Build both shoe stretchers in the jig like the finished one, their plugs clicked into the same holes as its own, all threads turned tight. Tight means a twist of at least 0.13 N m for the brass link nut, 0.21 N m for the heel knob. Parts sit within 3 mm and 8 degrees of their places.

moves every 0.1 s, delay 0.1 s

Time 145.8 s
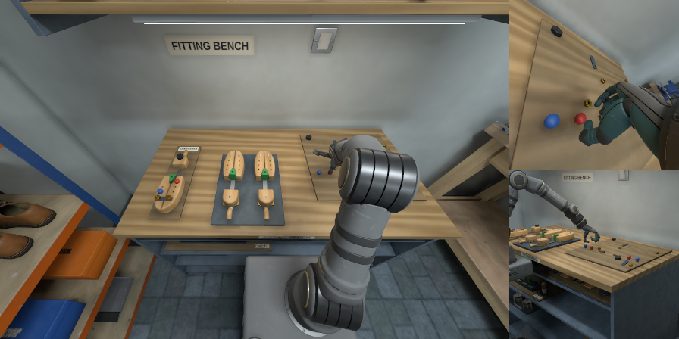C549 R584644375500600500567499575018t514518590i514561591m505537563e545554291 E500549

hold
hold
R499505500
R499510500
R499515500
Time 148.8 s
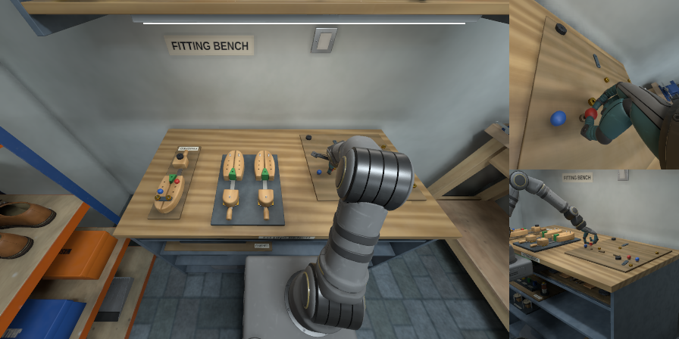C549 R582645374500600500566500575007t514524591i515552592m505537557e544555292 E500549

R441476498500484501500
R433481498500482500500m500500498
R429487498500482500500
R428490498500481500500
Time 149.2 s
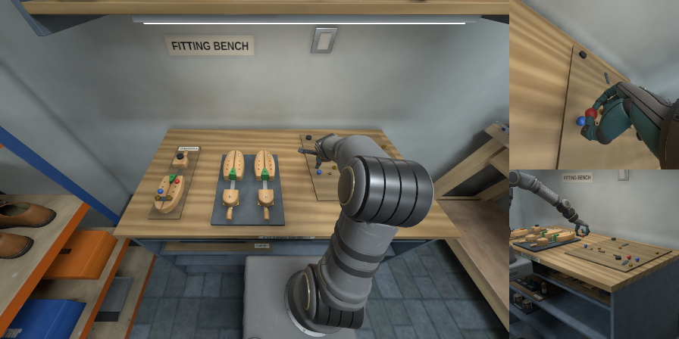C549 R563636374500600500551500586007t514524591i515552592m505537555e541550283 E500549

R427493498500481501500m500501499
R427496498500481501500
R427499498500481501500
R427501498500481500500
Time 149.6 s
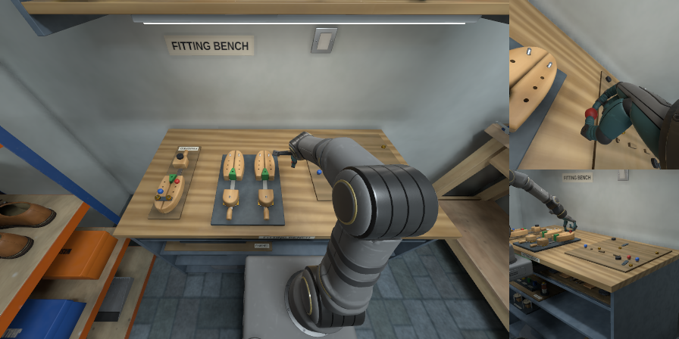C549 R536633373500600500529500596008t514524591i515552592m505537553e537549279 E500549

R432503498500482500500
R440506499500484501500
R456510499500488501500
R473512500500493501500
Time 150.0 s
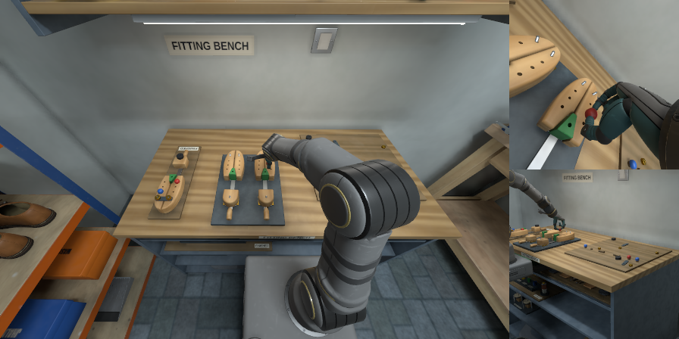C549 R511634373500600500507500600008t514524591i515552592m505538553e533550281 E500549

R488511500
R497506500500499501500
hold
hold
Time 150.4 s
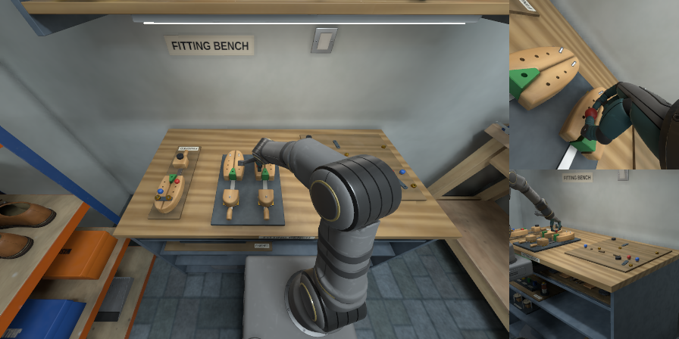C549 R504638372500600500501500600008t514524591i515552592m505538553e532551283 E500549

hold
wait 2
R501499501
hold
hold
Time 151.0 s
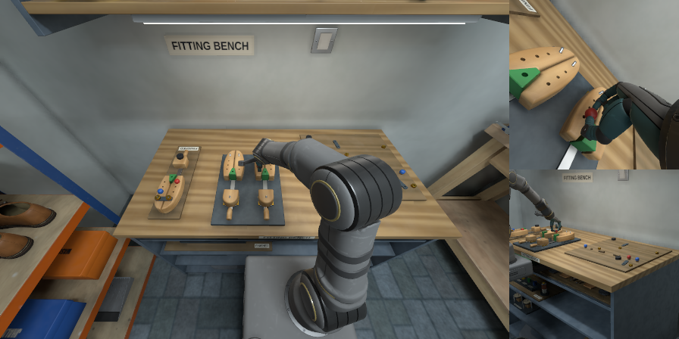C549 R504638372499600500500500600008t514524591i515552592m505538553e532551283 E500549

hold
R502503501500500499500
R502507501e501502506
R501508501
R501506501
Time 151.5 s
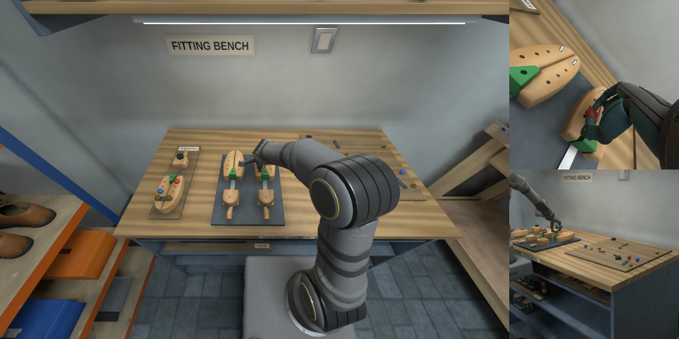C549 R504639373500600500500500600008t514524591i515552592m505538553e532551284 E500549

hold
R501501499
R501501500
hold
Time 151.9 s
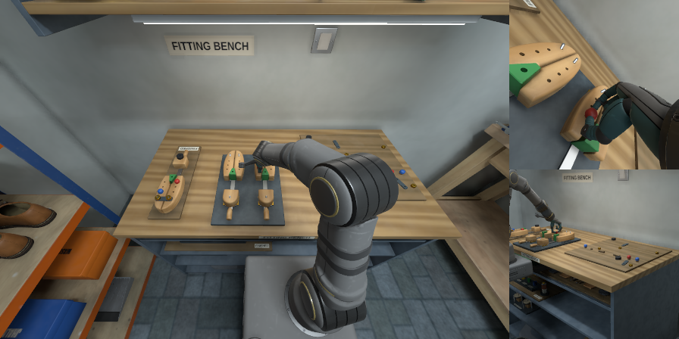C549 R504640373500600501500499600008t514524591i515552592m505538553e532551285 E500549

R501502502
R500502502
R500502501
R500502500
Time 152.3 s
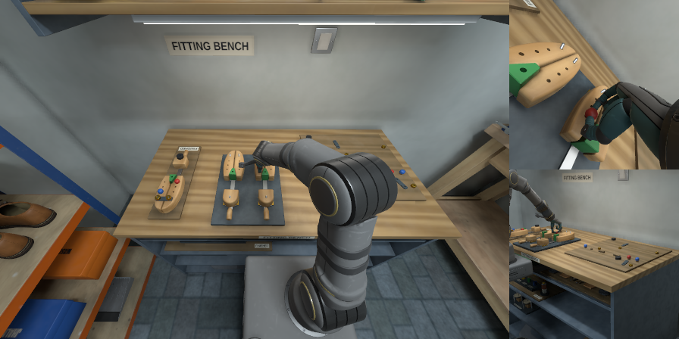C549 R504641373500600501500499600008t514524590i515552592m505538553e532552286 E500549

hold
R501503500
hold
R501503500
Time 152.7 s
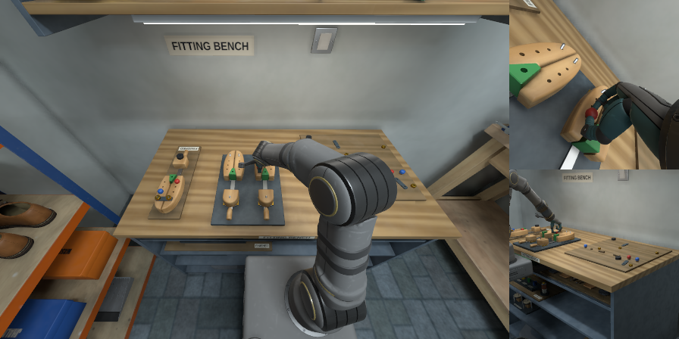C549 R504641373500600501500499600008t514524590i515552592m505538553e532552286 E500549

hold
hold
R501500500
R501497500
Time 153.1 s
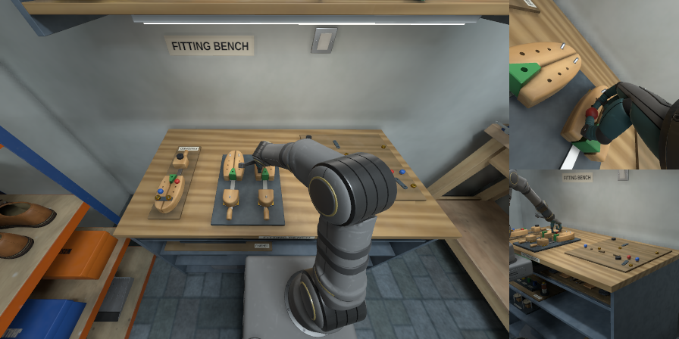C549 R504641373500600501500499600008t514524590i515552592m505538553e532552286 E500549

R501494500
R501493500
R501494500
hold
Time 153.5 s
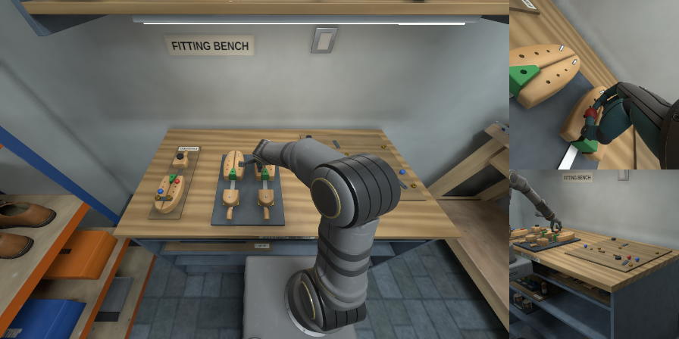C549 R504639373500600500500500600008t514524591i515552592m505538553e532551285 E500549

hold
hold
R500502501499501500500
R499505501
R499506501
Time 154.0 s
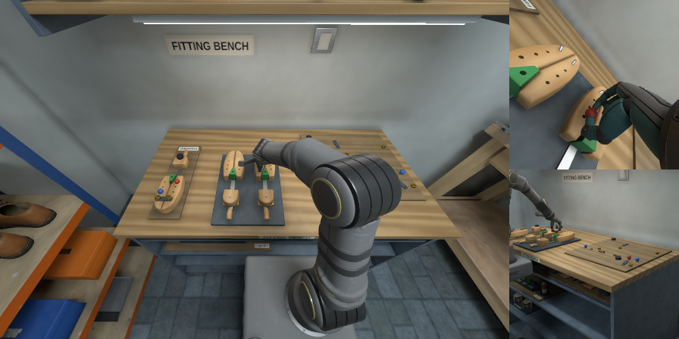C549 R504639373500600500501500600008t514524591i515552592m505538553e532551284 E500549

R500505501
hold
R502501501
R501501501
